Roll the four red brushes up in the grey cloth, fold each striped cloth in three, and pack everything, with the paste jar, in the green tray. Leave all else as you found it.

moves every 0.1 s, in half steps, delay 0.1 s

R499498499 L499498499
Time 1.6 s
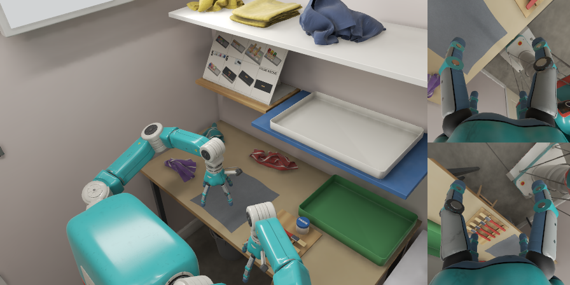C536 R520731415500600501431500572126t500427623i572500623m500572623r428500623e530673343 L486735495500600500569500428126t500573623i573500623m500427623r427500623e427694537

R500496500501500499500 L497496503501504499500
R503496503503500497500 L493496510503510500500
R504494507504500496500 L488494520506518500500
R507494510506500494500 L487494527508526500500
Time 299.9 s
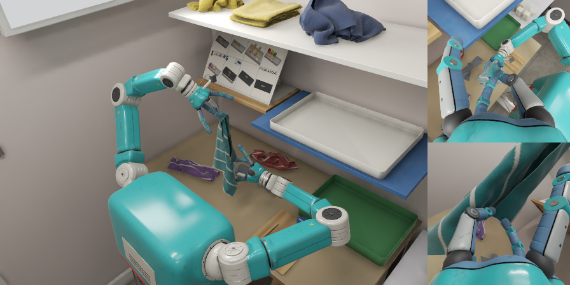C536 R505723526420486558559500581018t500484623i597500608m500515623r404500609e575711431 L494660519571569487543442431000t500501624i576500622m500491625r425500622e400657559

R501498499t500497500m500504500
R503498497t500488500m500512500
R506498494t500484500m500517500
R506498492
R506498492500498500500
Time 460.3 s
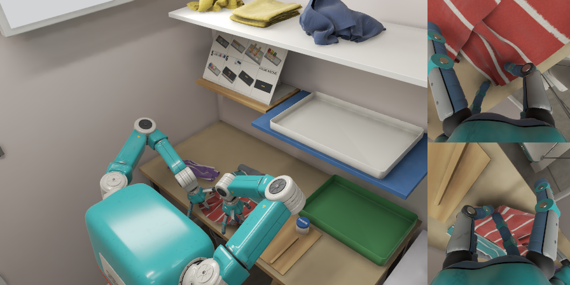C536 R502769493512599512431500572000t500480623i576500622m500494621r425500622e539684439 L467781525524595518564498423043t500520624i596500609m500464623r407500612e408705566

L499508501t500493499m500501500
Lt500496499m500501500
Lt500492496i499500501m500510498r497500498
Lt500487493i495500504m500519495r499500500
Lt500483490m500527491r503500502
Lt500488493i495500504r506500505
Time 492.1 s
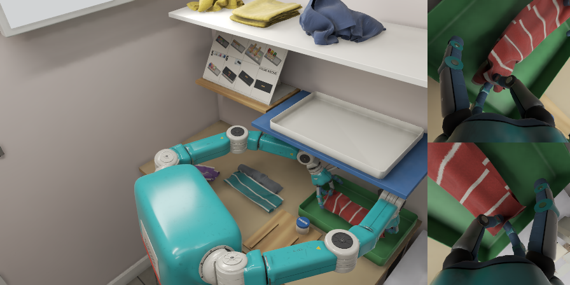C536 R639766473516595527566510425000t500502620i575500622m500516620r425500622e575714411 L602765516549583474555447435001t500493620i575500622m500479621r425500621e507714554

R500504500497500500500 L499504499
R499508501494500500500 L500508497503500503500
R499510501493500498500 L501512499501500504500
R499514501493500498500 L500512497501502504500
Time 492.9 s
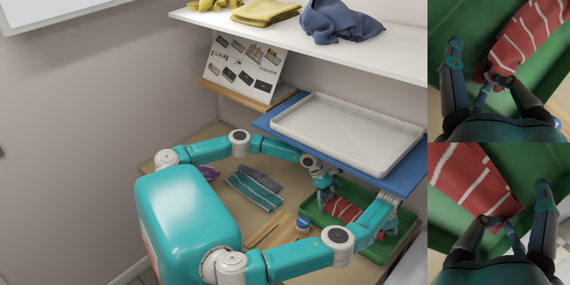C536 R639772473517597519566503425000t500502620i575500622m500516620r425500622e574717417 L603771515544587476558453433001t500493620i575500622m500479621r425500621e509717548

R499504501496500499500 L499504499501500501500
hold
L499498499
hold
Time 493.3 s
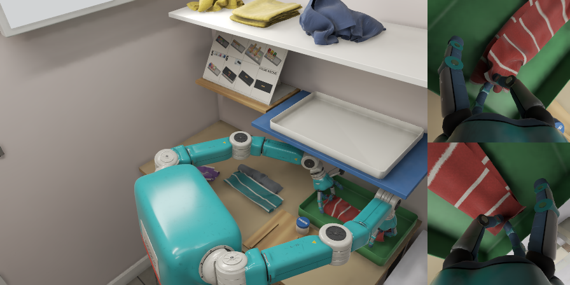C536 R639773473518597517566501425000t500502620i575500622m500516620r425500622e573717419 L603772515543587477558453433001t500493620i575500622m500479621r425500621e510718547

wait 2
Lm500517492
Rt500503497i505500497m500487494r495500497 Lt500498497i505500497m500513495r495500498
Rt500487502i514500492m500498500r486500492 Lt500515502i512500494m500505499r487500493
Rt500481502i514500491m500506502r486500491 Lt500523503i519500487m500499502r483500490
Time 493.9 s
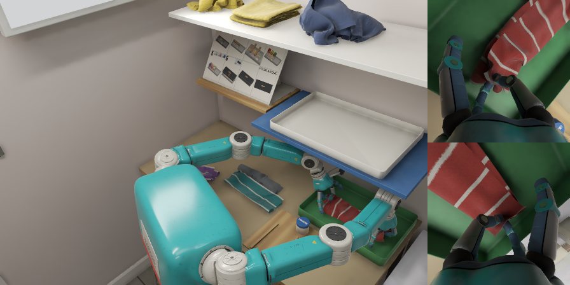C536 R639773473518597517566501425002t500499620i580500620m500514620r420500620e573717419 L603772516543587477558453433002t500497620i580500620m500482620r420500619e510718547

Rt500477503i511500493m500509503r489500493 Lt500524503m500495503r486500491
Rt500485502i510500493r490500493 Lt500517502i509500493m500495503r490500493
Rt500493501m500504501 Li506500494
Ri505500496r495500496 Lt500503500i506500495
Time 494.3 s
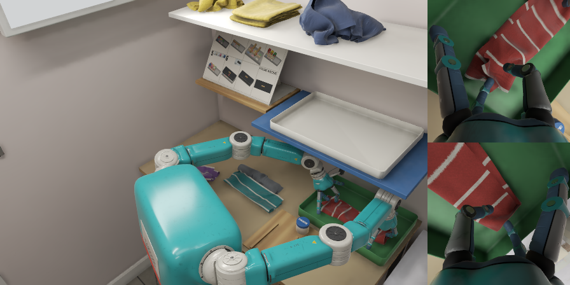C536 R640773473518597517566501425031t500478623i594500610m500522623r406500610e573717419 L603772516543587477558453433030t500522623i593500611m500478623r405500610e510718547

Li503500497r498500498
Li503500497
hold
Li503500497
hold
L499494499
R499494499 L499492499
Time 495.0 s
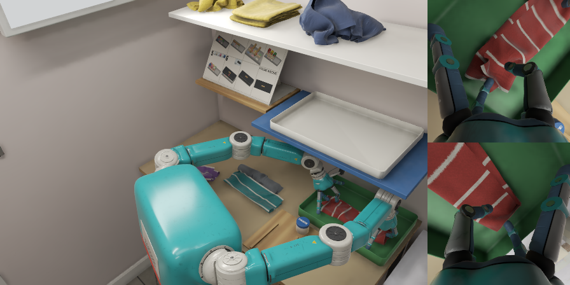C536 R640773473518597517566501425031t500477623i596500609m500522623r404500609e573717419 L603772516543587477558453433031t500522623i594500611m500478623r405500610e510718547

R497488497503500500500 L499490499
R497484497506500500500 L497486500
R497482497506500500500 L496480499500500497500
R496478499507500499500 L497476497499500496500
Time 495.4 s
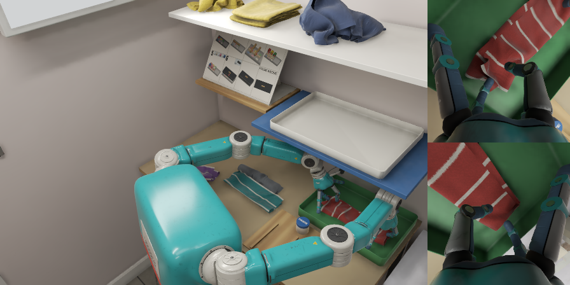C536 R639771473518596519566503425031t500477623i596500609m500522623r404500609e574716416 L603770515544587477558453433031t500522623i594500611m500478623r405500610e509716548

R496474499508500500500 L497476500
R496476496508500500500 L497476497497500497500
R496476496508500500500 L497476497
R497476497508500500500 L496476499499500499500
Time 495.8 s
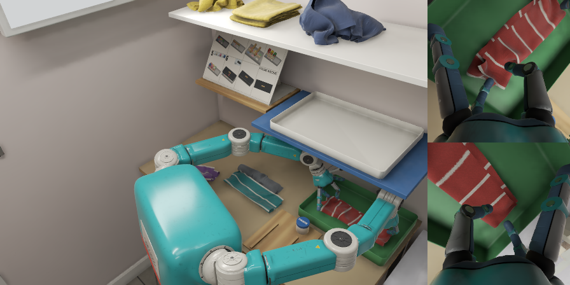C536 R639767472518595525566507425031t500477623i596500609m500522623r404500609e575714410 L603765515546585476557451434031t500522623i594500611m500478623r405500610e509714550

R497478497508500500500 L497478500499498499500
R497480497507502499500 L497482500500498497500
R496486499504500499500 L499484499500500497500
R497490497503500500500 L499488499
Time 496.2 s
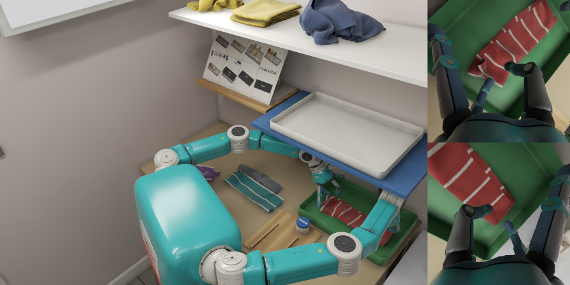C536 R639763472518594530565511425031t500477623i596500609m500522623r404500609e576713406 L602761515547585476556450434031t500522623i594500611m500478623r405500610e508712552

R499494499
hold
hold
R487492504504502504500t500498500m500502500 L484494507499500499500t500504500m500496500
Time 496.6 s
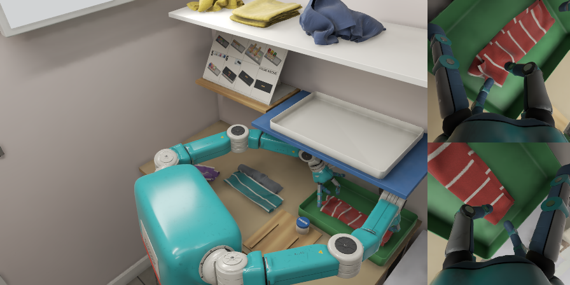C536 R639762472518593531565512425031t500477623i596500609m500522623r404500609e576713406 L602761515547585475556449435031t500522623i594500611m500478623r405500610e508712552

R476490507508504509500 L467492515496498499500
R466486511512506513500m500502500 L453490526496496499500m500497500
R460484511514508517500 L444488529496498499500t500501500
R456486512515510519500 L440488530494498500500
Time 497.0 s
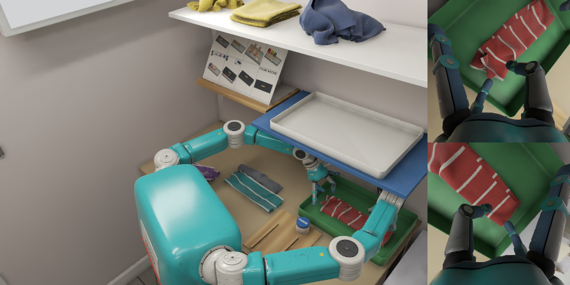C536 R633760474512592537561522424035t500476623i596500609m500524623r404500609e576713401 L595759519549583474557447437038t500526623i594500611m500475623r405500610e501709564

R454486513515510519500 L440492530496498501500
R450486515515508519500 L440496530497498503500
R445486515512508519500 L439498529497500506500
R435492519508510514500 L439498529498500507500e458488540
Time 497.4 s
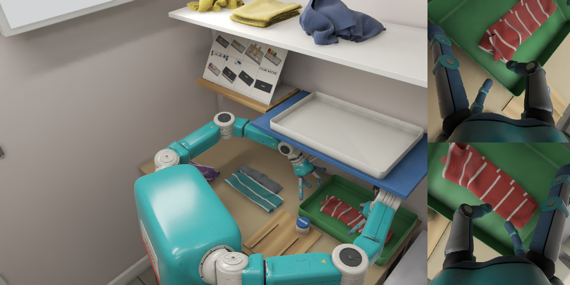C536 R623758477502589546552539424035t500476623i596500609m500524623r404500609e577714395 L582758526548583472558446439038t500526623i594500611m500474623r405500610e491707576

R426496521504510510500e499490476 L439498529498500507500e455486540
R422500520500510508500 L439498529497500506500e457490536
R420498521498508507500 L439500529497500506500
R423500521497508506500 L440500527498500507500
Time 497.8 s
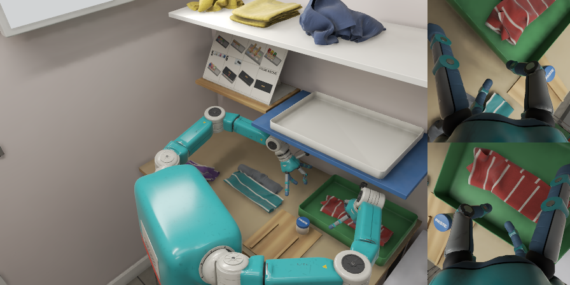C536 R606758482499588548542544421035t500476623i596500609m500524623r404500609e576712390 L569759532545585471561447440038t500526623i594500611m500474623r405500610e480705584

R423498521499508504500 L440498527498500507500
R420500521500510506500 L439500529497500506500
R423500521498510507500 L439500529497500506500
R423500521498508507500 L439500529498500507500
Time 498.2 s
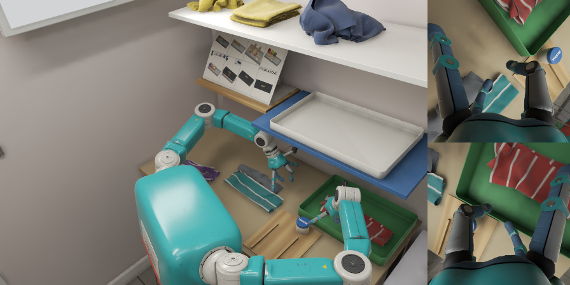C536 R590758487499588547535545418035t500476623i596500609m500524623r404500609e576710391 L556759538541586470563449441038t500526623i594500611m500474623r405500610e469704591

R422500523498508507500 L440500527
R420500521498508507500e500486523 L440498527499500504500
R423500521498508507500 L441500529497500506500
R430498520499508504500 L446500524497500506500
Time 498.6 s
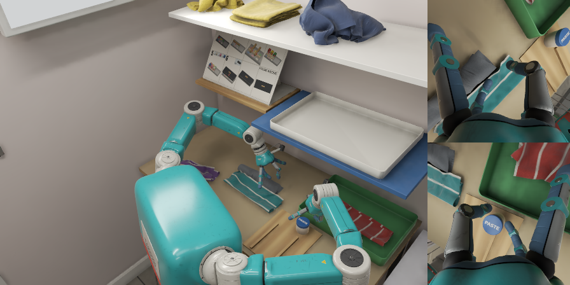C536 R573759491497589546528545415035t500476623i596500609m500524623r404500609e576707395 L542760544538587469565451442038t500526623i594500611m500474623r405500610e456702595

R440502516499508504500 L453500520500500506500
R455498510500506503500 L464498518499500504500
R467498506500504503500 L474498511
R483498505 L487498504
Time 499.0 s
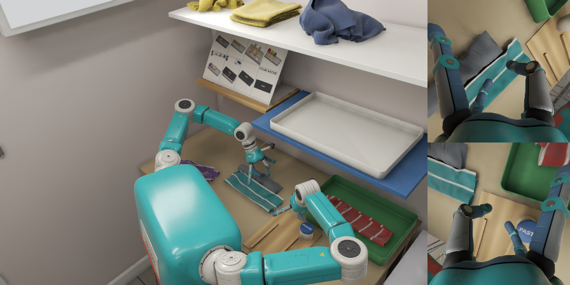C536 R561759494497589546522545414035t500476623i596500609m500524623r404500609e576707400 L533760549535588467567452443038t500526623i594500611m500474623r405500610e448702596

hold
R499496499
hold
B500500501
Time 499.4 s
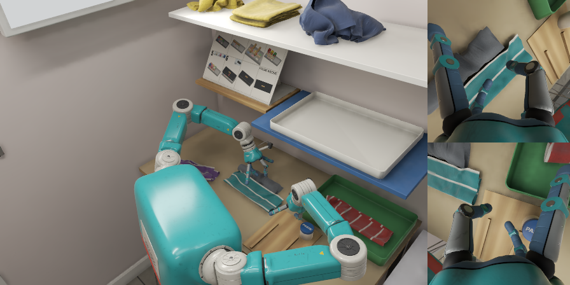C536 R560759495497589546521545413035t500476623i596500609m500524623r404500609e576707400 L533760549535588467567452443038t500526623i594500611m500474623r405500610e448702596

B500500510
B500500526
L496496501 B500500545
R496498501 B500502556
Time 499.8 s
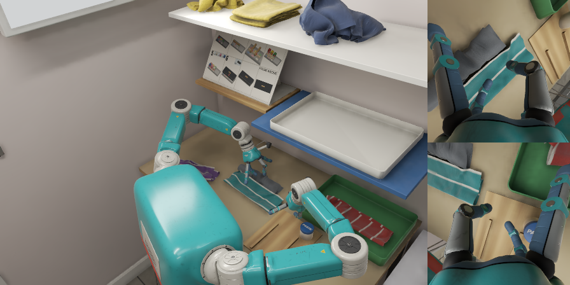C536 R558759499494589546525545415035t500476623i596500609m500524623r404500609e580707408 L528760552536588469569452446038t500526623i594500611m500474623r405500610e438702595

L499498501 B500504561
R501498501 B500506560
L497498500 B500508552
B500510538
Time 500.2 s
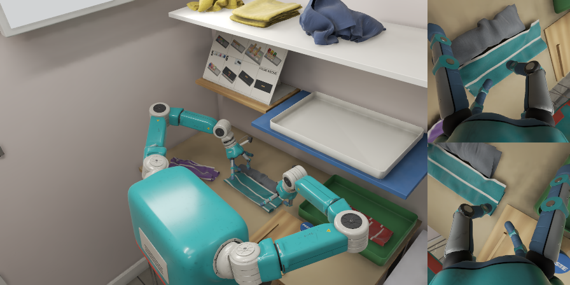C536 R548759516486589544540545421035t500476623i596500609m500524623r404500609e587707429 L509760562541588476578452460038t500526623i594500611m500474623r405500610e414702588

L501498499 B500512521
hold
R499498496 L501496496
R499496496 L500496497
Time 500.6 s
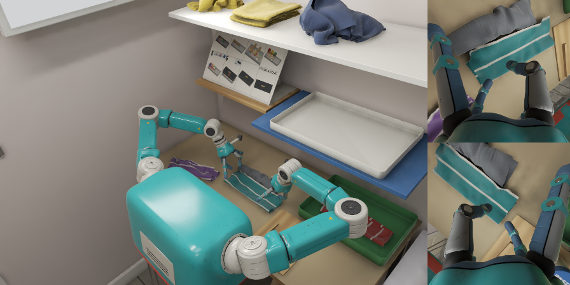C536 R546759521484589543545545423035t500476623i596500609m500524623r404500609e588707434 L504760565543588478580452464038t500526623i594500611m500474623r405500610e410702587

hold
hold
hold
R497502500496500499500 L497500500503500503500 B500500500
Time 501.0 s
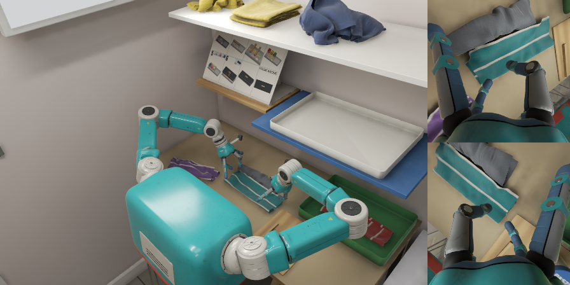C536 R546759520484589543545545423035t500476623i596500609m500524623r404500609e588707434 L504760565543588478580452464038t500526623i594500611m500474623r405500610e410702586

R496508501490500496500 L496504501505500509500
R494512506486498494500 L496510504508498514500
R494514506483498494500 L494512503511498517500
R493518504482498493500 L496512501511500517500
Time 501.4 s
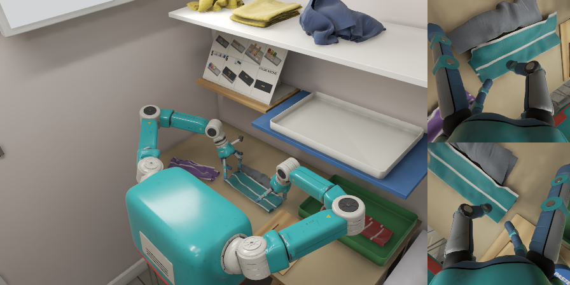C536 R545762521487593536547538420035t500476623i596500609m500524623r404500609e586706440 L503763566536592483584460462038t500526623i594500611m500474623r405500610e414701587

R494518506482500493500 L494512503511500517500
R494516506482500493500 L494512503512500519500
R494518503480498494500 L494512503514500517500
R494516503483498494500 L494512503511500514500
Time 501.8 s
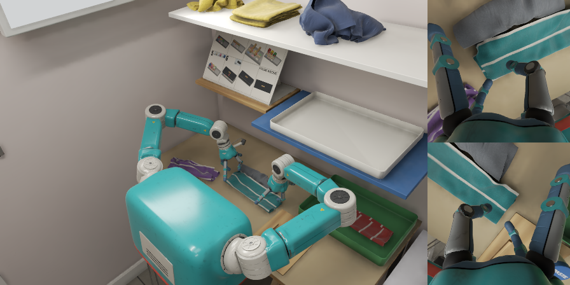C536 R544767522491597522549523416035t500476623i596500609m500524623r404500609e582706448 L502766566523597491588476460038t500526623i594500611m500474623r405500610e421701587

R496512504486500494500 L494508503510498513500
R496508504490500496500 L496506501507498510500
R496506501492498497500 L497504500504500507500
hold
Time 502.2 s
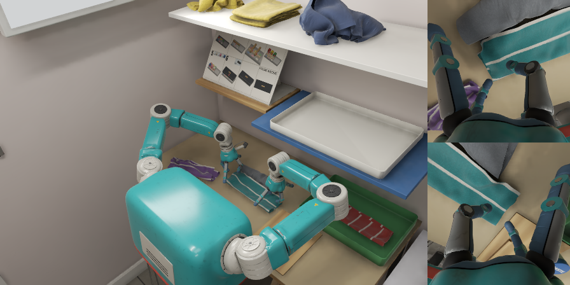C536 R543770523495599512550513414035t500476623i596500609m500524623r404500609e578707453 L501768567514599497590486459038t500526623i594500611m500474623r405500610e425701587

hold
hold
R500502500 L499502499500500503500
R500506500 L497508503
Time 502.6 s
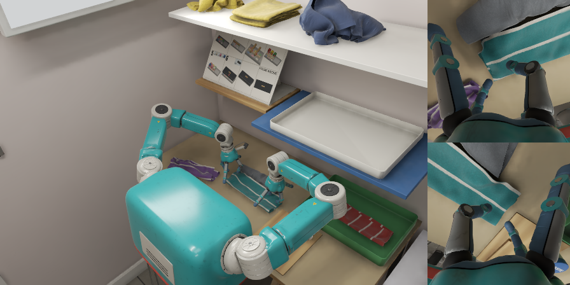C536 R543770523495599511550512414035t500476623i596500609m500524623r404500609e578707453 L501769567513599497590487459038t500526623i594500611m500474623r405500610e425701587

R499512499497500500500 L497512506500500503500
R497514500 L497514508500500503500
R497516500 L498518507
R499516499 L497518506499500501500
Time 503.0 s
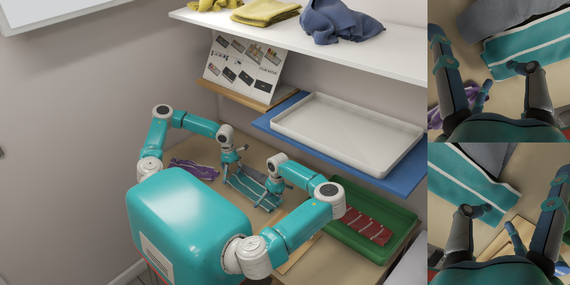C536 R543773523495599509550510414035t500476623i596500609m500524623r404500609e578709454 L501772569511599497591489459038t500526623i594500611m500474623r405500610e426703587

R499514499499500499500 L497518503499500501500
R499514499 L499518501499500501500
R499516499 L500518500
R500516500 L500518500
